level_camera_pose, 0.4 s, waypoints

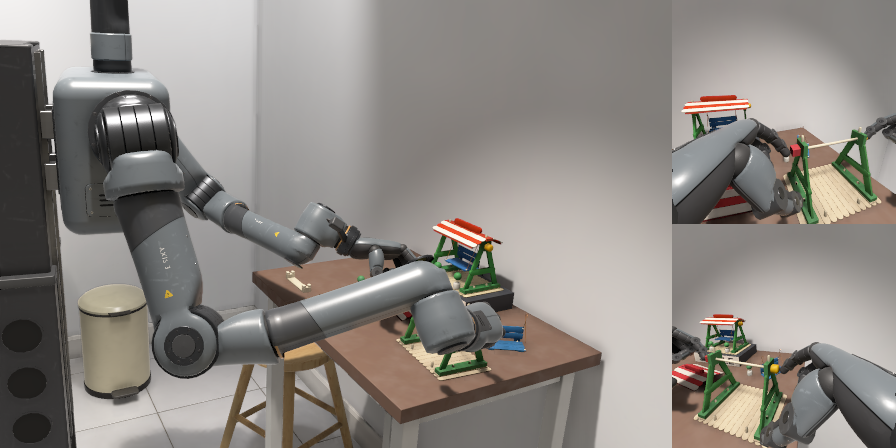R 235 484 969, -9 74 67, 89 -24 38, 50, tips 17 1 124, 28 93 125, 6 44 75, -13 40 67. L 160 480 1163, 44 74 -51, -88 24 -41, 32, tips 16 -13 123, 26 -78 125, 6 -44 75, -13 -40 66. Base. Camera 579, 1 29 96, 100 -5 0
R559621492491574567589476538050t500500500i500500500m500500500r500500500 L540620541544574449412524459032t500500500i500500500m500500500r500500500 B500500500

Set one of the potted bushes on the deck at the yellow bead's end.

R561619486491574566589476540050t500500499 L537618547543574449412524460032i500498500r500500499
